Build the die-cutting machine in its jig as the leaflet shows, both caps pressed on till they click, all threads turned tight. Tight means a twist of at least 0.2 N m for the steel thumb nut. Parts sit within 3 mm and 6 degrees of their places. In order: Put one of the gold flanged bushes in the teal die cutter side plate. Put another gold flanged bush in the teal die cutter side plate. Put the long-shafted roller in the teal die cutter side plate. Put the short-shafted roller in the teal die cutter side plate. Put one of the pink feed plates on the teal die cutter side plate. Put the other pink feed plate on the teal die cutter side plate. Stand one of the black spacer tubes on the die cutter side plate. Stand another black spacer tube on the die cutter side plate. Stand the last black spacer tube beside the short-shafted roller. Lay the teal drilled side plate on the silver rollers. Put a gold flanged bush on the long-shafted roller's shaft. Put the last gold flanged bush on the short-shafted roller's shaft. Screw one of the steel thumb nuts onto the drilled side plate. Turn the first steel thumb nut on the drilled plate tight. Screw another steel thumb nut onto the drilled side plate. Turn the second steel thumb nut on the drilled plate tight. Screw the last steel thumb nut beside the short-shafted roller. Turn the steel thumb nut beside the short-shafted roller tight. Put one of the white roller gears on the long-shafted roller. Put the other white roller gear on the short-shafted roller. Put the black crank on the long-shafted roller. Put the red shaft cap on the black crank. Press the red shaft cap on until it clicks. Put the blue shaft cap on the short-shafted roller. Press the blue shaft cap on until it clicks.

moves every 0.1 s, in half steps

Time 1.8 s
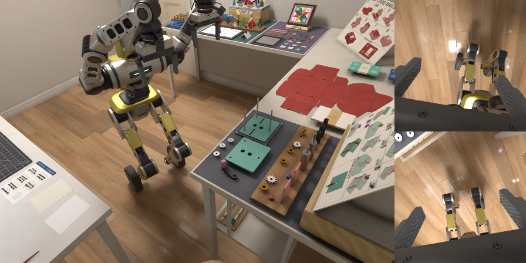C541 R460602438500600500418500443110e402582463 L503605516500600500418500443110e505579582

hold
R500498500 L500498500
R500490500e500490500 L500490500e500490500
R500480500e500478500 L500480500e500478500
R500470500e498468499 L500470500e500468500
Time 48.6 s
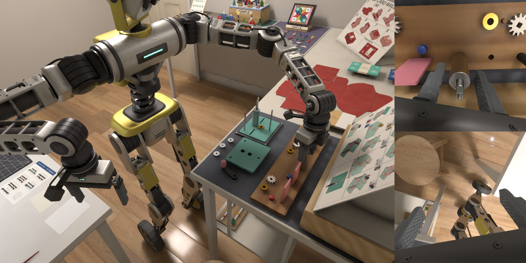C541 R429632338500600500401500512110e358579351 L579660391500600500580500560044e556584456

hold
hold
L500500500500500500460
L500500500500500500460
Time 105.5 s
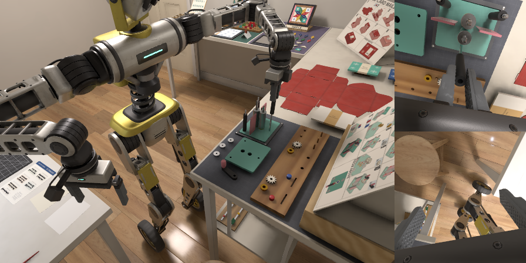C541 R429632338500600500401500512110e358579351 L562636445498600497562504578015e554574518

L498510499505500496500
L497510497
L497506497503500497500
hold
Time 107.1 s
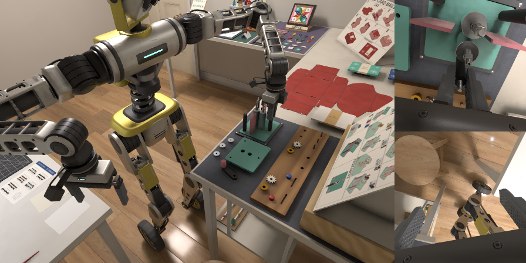C541 R429632338500600500401500512110e358579351 L562658444500600500562500578015e556579512

L500510500
L500502500
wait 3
R501500502500502500500
R503500503502506499500
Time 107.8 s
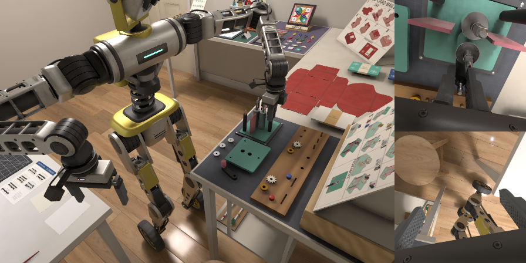C541 R429632338500600500401500512110e358579351 L562659444500600499562500578015e556579512

R505500505504510501500
R505502505506516500500
R508502508508520500500
R511502509510526499500
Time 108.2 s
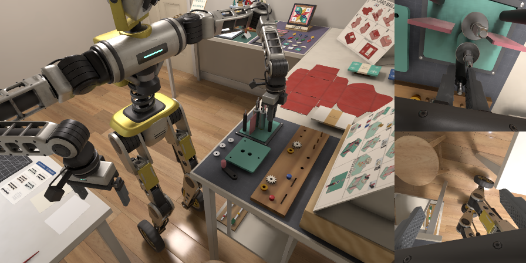C541 R430632339500600504403499524110e359578350 L562659444500600499562500578015e556579512

R513502511511530501500
R514502513513534503500
R517502516515540502500
R521500517516544504500
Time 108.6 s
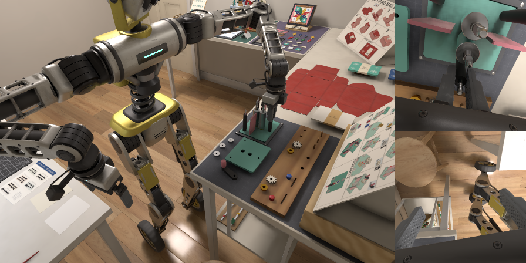C541 R433633342501599514412495548110e362575348 L562659444500600499562500578015e556579512

R524500518518546505500
R526500520519550509500
R529500521522556511500
R532498525522560513500
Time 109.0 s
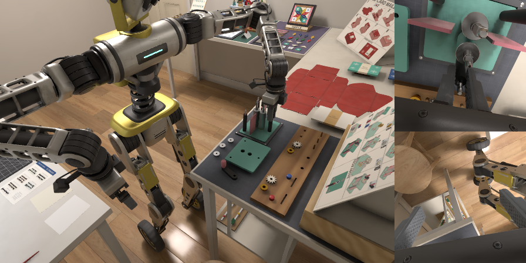C541 R439633346503596527437481575110e367571344 L562659444500600499562500578015e556579512

R536498525525562514500
R540498526526564518500e530494481
R544496525527566524500e536494480
R547496529530568525500
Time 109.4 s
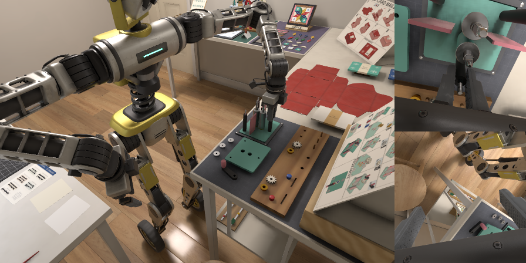C541 R447632352507590543482459589110e374568340 L562659444500600499562500578015e557579512

R552496529531570529500
R554494529532570533500
R555494528533570537500
R560494529536572540500
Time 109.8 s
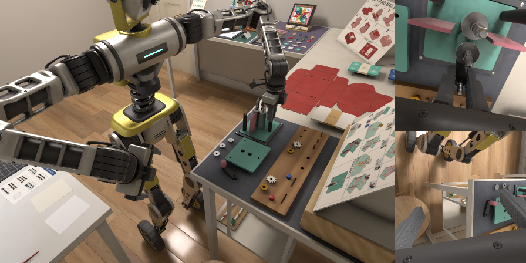C541 R459631358513580559538441572110e384566336 L562659444500600499562500578015e557579512

R562494531536570542500e546506485
R564494530537568546500e542512486
R566494530540568549500e546514487
R568494527543566550500e547512489
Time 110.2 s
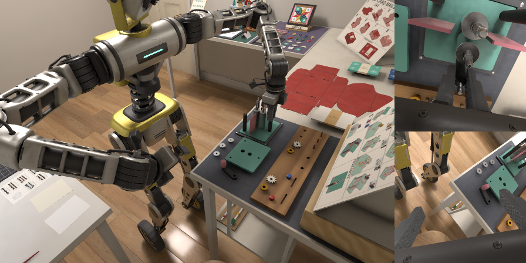C541 R473630365522567571583449522110e394568333 L562659444500600499562500578015e556579512

R568496527543562552500e549516491
R568498527543560552500e550516493
R568498527544556554500e548516495
R565498526546554556500e545520496 Le501498498
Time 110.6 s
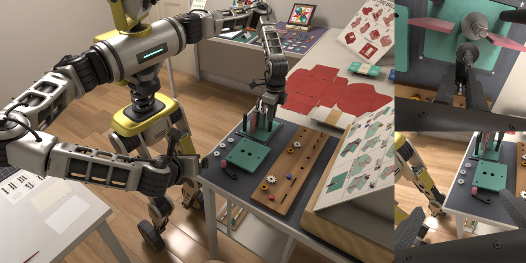C541 R486629370531554578595482475110e405571332 L562659444500600499562500578015e556579512

R565498524546550556500e539522498
R564500520546546554500e539524500
R562502520546544554500e540524502
R557502520545540552500e536520503
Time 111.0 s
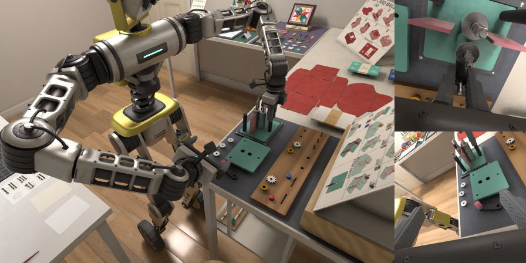C541 R502629375542539582573539444110e414576332 L562659444500600499562500578015e557579512

R555502518545536550500e532522504
R552504517544534546500
R548506516543530544500
R544506515540526541500
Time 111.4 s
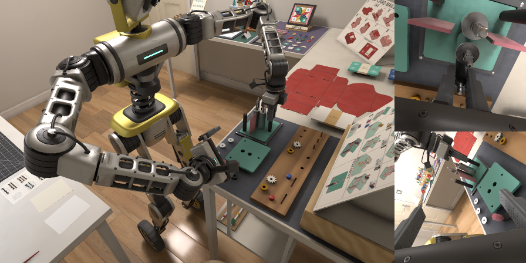C541 R513630379550528582538578450110e422581333 L562659444500600499562500578015e556580512

R539506514535524538500e522522506
R534506511532520535500e521522507
R529506509531518531500e516516506
R525506510528516528500e518514505 L500502500
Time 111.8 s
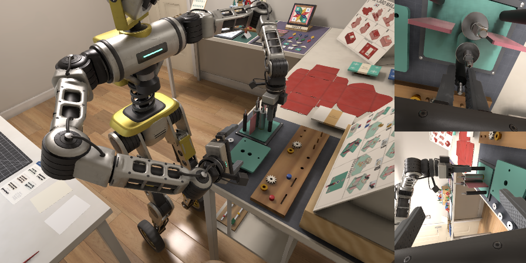C541 R521631382557521580508595469110e427585334 L562659444500600499562500578015e557579512

R523504508523512523500e512514505
R518504505517510518500
R514502505514508513500
R509502504511506509500
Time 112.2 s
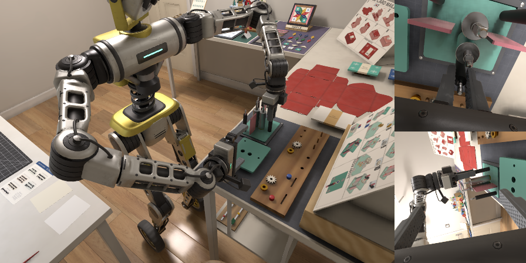C541 R525632383560518578492598483110e429587335 L562659444500600499562500578015e557579512

R507502502
R502500499502502501500
hold
R500500500500500500500
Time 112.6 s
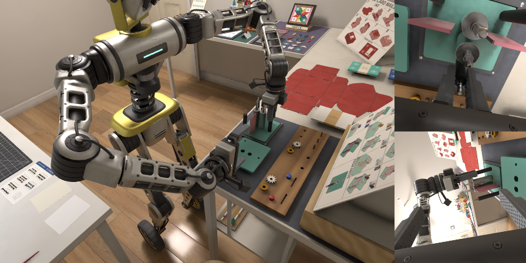C541 R526632383561517577489599487110e429588335 L562659444500600499562500578015e557579512

hold
L500500500500500500525
hold
hold
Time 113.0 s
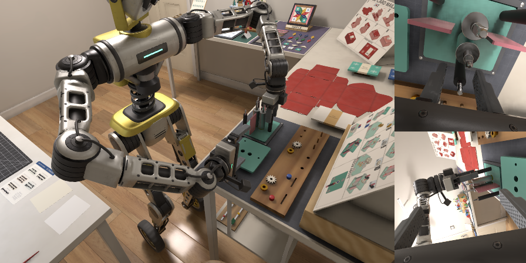C541 R526632383561517578489599486110e429588335 L562659444500600499562500578040e557579512

hold
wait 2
L500496500
L500476500
L499450498500502500500
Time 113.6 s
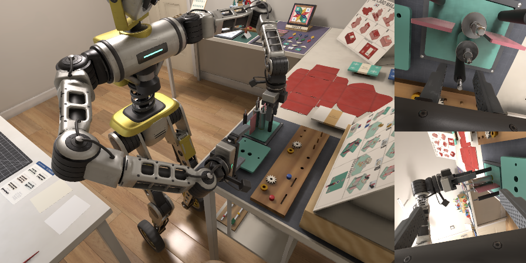C541 R526632383561517578489598486110e429588335 L562656444500600499562500578040e556578513

L504426491500508500500
L509420479500518500500
L517466450502540499500
L528520422502562499500e529498415
